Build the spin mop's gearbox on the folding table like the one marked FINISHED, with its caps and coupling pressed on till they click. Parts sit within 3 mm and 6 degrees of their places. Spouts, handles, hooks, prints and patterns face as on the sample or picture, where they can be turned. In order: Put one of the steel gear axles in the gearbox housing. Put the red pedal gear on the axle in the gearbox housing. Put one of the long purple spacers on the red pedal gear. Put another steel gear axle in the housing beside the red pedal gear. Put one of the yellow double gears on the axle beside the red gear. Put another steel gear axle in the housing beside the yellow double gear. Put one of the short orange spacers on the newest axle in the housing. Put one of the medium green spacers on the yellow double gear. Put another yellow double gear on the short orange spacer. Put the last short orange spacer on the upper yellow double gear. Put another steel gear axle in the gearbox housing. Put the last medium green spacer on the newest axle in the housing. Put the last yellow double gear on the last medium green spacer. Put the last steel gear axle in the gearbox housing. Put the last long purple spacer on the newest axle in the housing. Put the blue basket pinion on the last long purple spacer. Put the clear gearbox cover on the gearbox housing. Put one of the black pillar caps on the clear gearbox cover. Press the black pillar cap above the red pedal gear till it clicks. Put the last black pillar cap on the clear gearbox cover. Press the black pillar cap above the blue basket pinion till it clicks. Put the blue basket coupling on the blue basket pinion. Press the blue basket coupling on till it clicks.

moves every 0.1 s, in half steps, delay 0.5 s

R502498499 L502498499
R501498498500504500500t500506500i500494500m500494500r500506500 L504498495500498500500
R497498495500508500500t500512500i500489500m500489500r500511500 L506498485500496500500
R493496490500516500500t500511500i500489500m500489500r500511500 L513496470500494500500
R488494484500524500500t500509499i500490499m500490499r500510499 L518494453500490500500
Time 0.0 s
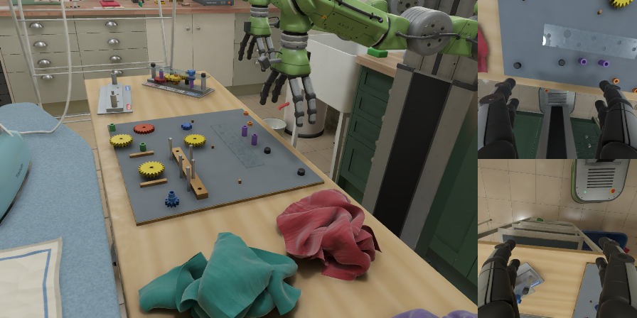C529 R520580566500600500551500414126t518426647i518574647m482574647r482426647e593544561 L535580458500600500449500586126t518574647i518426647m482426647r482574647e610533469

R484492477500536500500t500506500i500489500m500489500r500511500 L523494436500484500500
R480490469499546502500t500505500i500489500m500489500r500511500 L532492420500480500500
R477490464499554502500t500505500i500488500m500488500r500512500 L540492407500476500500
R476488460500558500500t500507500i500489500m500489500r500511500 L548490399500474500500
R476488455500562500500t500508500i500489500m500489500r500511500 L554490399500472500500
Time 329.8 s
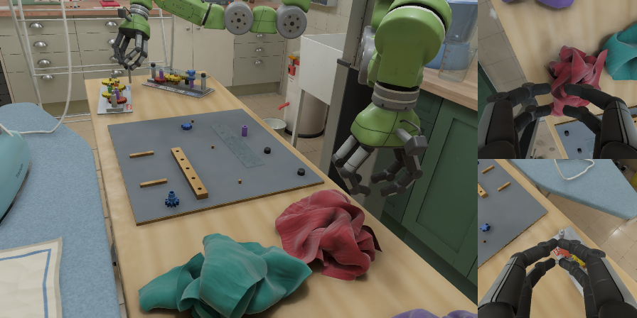C529 R415576536483581444404500529000t518494646i518507646m482509647r482489647e499542572 L559581374500600500400500491017t518516631i518484631m482484630r482516630e581546443

R476520535502498500500
R488530520
R497536508
R502540500
R504534501
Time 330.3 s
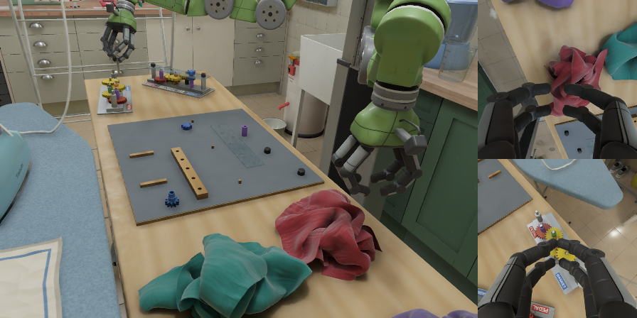C529 R401577554486581443403500524000t518494646i518507646m482509647r482489647e486533580 L559581374500600500400500491017t518516631i518484631m482484630r482516630e582546443

R504524501t500502499i500497499
R502516500
hold
Ri500496498
hold
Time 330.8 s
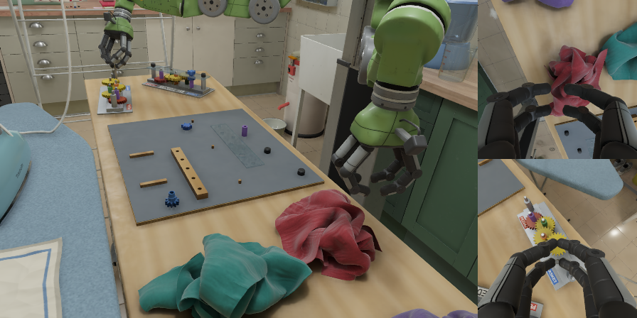C529 R399586557487582444403500523000t518494646i518507646m482509647r482489647e484536582 L559581374500600500400500491017t518516631i518484631m482484630r482516630e582546443

hold
hold
hold
R504498499i500497499
hold
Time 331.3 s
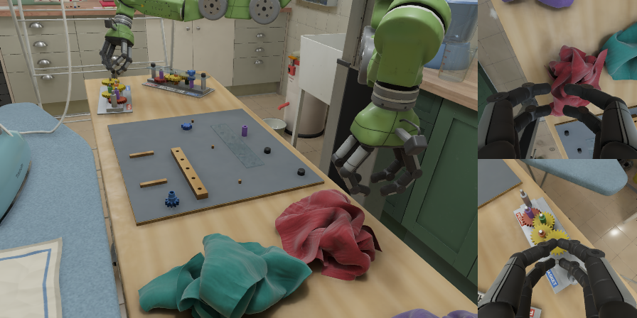C529 R399589557487582444403500523000t518494646i518507646m482509647r482489647e484537582 L559581374500600500400500491017t518516631i518484631m482484630r482516630e581546443

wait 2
R504500501
R504502501
R502504500
R502504500
R502506500
R502506500
hold
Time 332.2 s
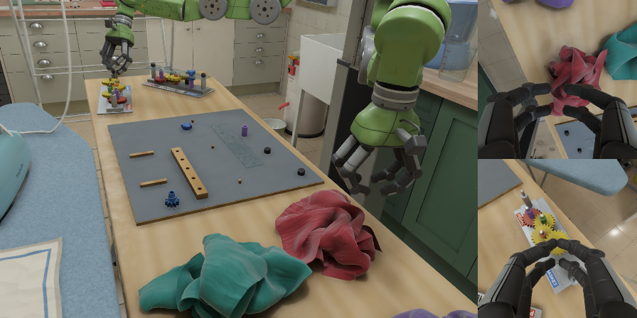C529 R399589557487582444403500523000t518494646i518507646m482509647r482489647e484537582 L559581374500600500400500491017t518516631i518484631m482484630r482516630e582546443

hold
hold
R504502501
R504508501
R502510500
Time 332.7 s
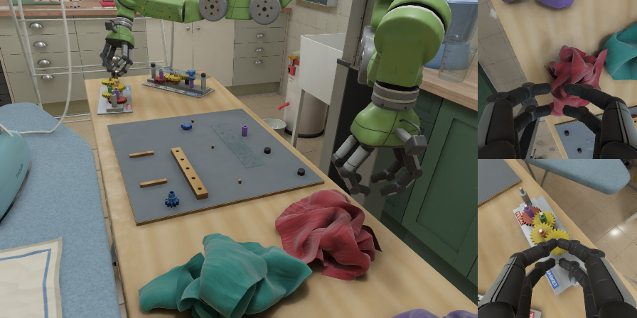C529 R399591557487582444403500523000t518494646i518507646m482509647r482489647e484538582 L559581374500600500400500491017t518516631i518484631m482484630r482516630e582546443

R502506500m500495498
Rt500499499i500500499m500498498r500503498
Rt500493500i500506500m500504499r500497499
Rt500490501i500510501m500507500r500494500
Rt500491501m500507501r500493500
hold
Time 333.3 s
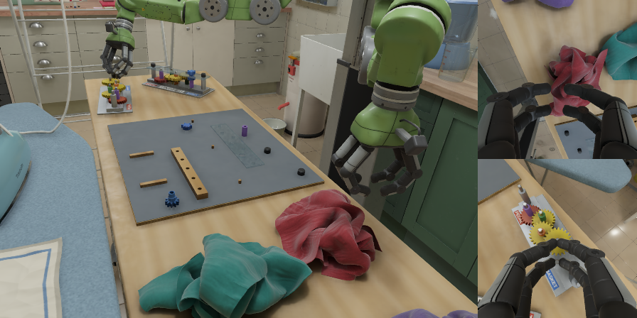C529 R399593557487582444403500523000t518494646i518507646m482509647r482489647e484538581 L559581374500600500400500491017t518516631i518484631m482484630r482516630e582546443

Rr500498500
Rm500501500
hold
hold
hold
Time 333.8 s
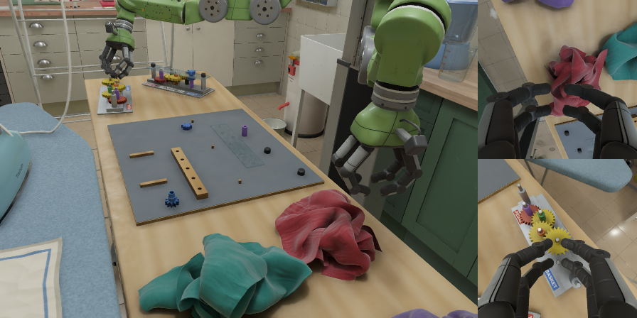C529 R399593557487582444403500523016t518484647i518516647m482516647r482484646e484538581 L559581374500600500400500491017t518516631i518484631m482484630r482516630e582546443

hold
hold
hold
hold
hold
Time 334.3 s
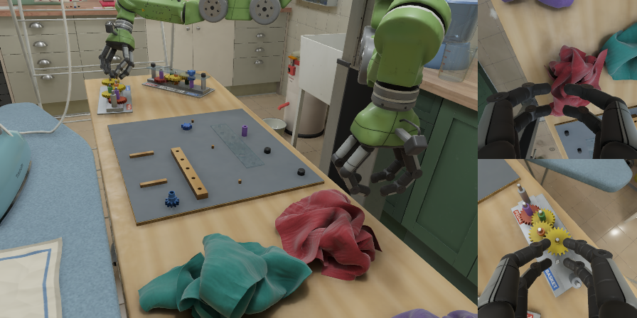C529 R399593557487582444403500523018t518483647i518517647m482517647r482483646e484538581 L559581374500600500400500491017t518516631i518484631m482484630r482516630e582546443

hold
hold
hold
hold
hold
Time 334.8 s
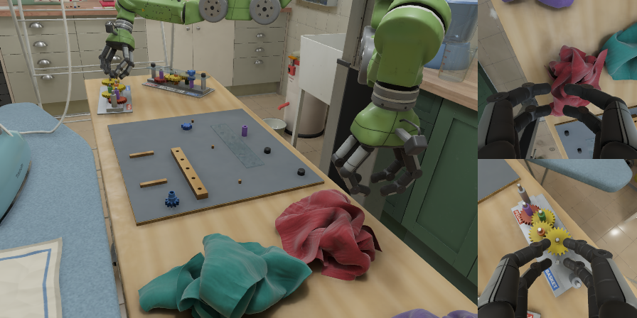C529 R399593557487582444403500523018t518483647i518517647m482517647r482483646e484538581 L559581374500600500400500491017t518516631i518484631m482484630r482516630e582546443

hold
hold
hold
R502490500
R504480501
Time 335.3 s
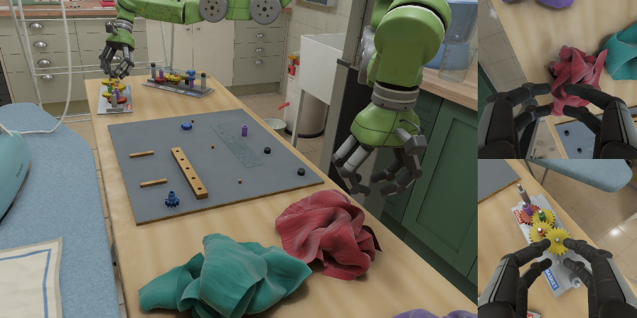C529 R399593557487582444403500523018t518483647i518517647m482517647r482483646e484538581 L559581374500600500400500491017t518516631i518484631m482484630r482516630e582546443

R507470497
R510466489498500502500t500498500i500503500m500503500r500498500
R523468471t500497500i500504500r500497500e516516487 Le498498498
R536472455t500497500m500503500r500497500e530526479
R549478437498500500500e541532470
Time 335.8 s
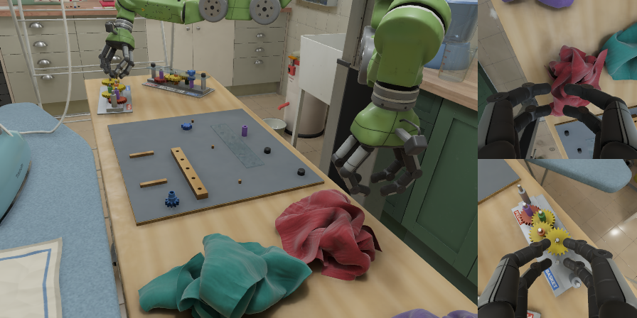C529 R399590557487582444403500523018t518483647i518517647m482517647r482483646e484538581 L559581374500600500400500491017t518516631i518484631m482484630r482516630e582546443

R558482422496498499500e548532465
R565490415496498499500
R567494414496500501500
R573498415496500501500
R575498417494498499500
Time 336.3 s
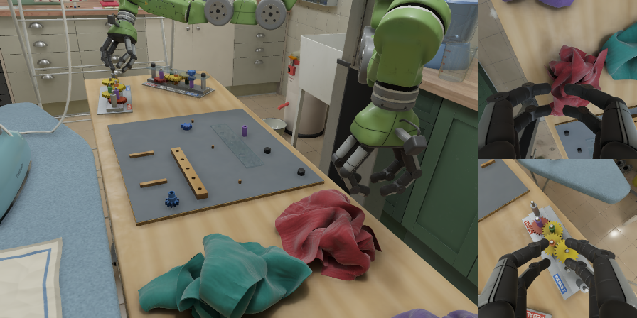C529 R407583546486581443403499524025t518479647i518520647m482520647r482480646e491542577 L559581374500600500400500491017t518516631i518484631m482484630r482516630e582545443

R576498419494498499500
R578500422
R582502424496500499500
R585502429496500499500
R588502432494498501500
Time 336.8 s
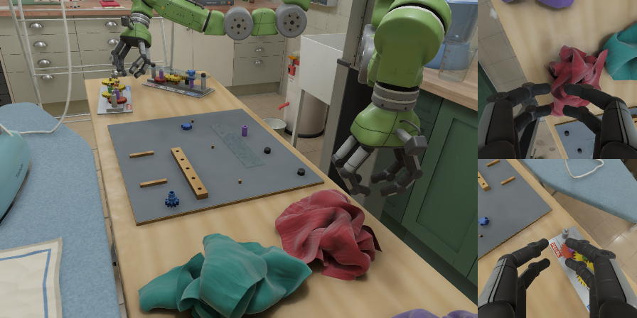C529 R423582526485579441403499523025t518479647i518521647m482521647r482480646e507551568 L560581374500600500400500491017t518516631i518484631m482484630r482516630e581545443

R592502436
R593502440496498499500e567524499
R596502445496500499500e566522505
R598502449494500499500e567518511
R601502454e566516517 Le500498500
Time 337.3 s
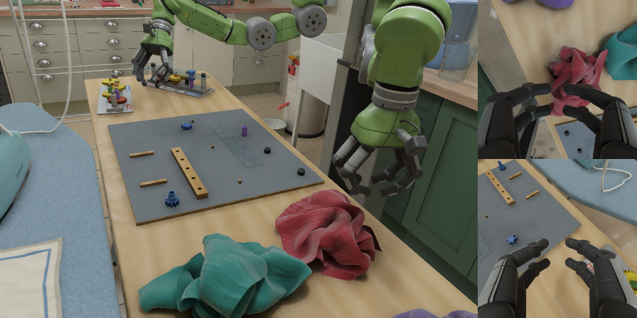C529 R444582506484577438403499523025t518479647i518521647m482521647r482480646e525557564 L560581374500600500400500491017t518516631i518484631m482484630r482516630e581545443

R602502458496498499500
R604504461496498501500
R601506464496498501500
R601508466496498499500
R592510471496500499500
